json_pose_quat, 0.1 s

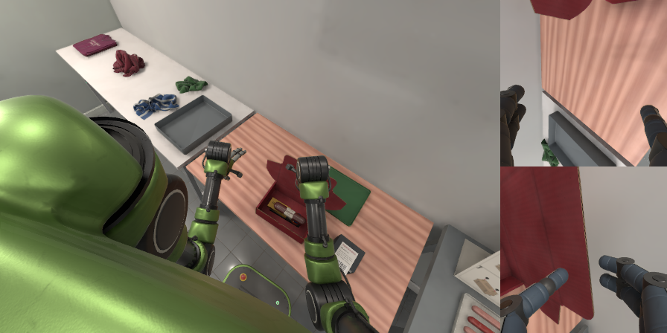R 565 49 350, 79 -3 -61, 61 -4 79, 35, tips 0 -26 145, 12 26 147, -12 25 147. L 476 370 251, 66 6 -75, -75 7 -66, 126, tips 0 75 145, 12 -74 147, -12 -74 147. Base. Camera 92 40 1005, 46 29 -84, 54 -84 0
{"right": {"position": [0.565, 0.049, 0.350], "rotation": [0.315, 0.654, 0.615, 0.308], "gripper": 0.035, "thumb": [0.000, -0.026, 0.145], "index": [0.012, 0.026, 0.147], "middle": [-0.012, 0.025, 0.147]}, "left": {"position": [0.476, 0.370, 0.251], "rotation": [0.278, -0.647, 0.675, -0.221], "gripper": 0.126, "thumb": [0.000, 0.075, 0.145], "index": [0.012, -0.074, 0.147], "middle": [-0.012, -0.074, 0.147]}, "base": [0.000, 0.000, 0.000]}

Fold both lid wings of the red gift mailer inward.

{"right": {"position": [0.581, 0.048, 0.353], "rotation": [0.324, 0.644, 0.620, 0.308], "gripper": 0.034, "index": [0.012, 0.025, 0.147]}, "left": {"position": [0.477, 0.370, 0.251]}}
